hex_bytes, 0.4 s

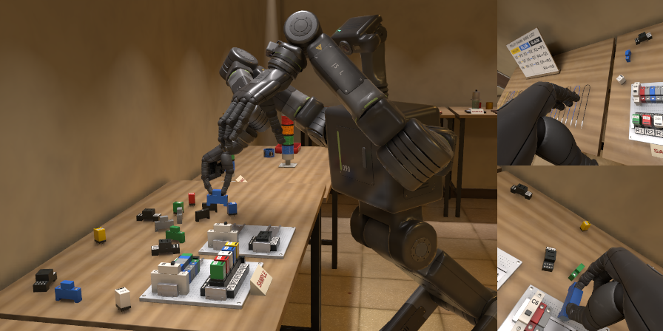R -94 349 1401, -3 98 -19, -98 0 17, 11, tips 15 27 125, 15 61 125, 7 45 63, -10 43 56, -22 41 51. L 4 164 1033, 0 100 0, 92 0 40, 96, tips 15 12 123, 21 -106 124, 4 -106 125, -13 -107 122, -28 -104 102. Base. Camera 502, -1 20 98, 100 3 0

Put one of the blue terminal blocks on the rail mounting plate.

6F571DB017DA80A865FFF8008008008008008008008008008008008008008008007F97F2807800800800000800800800800800800800800800800800800800800800800800800
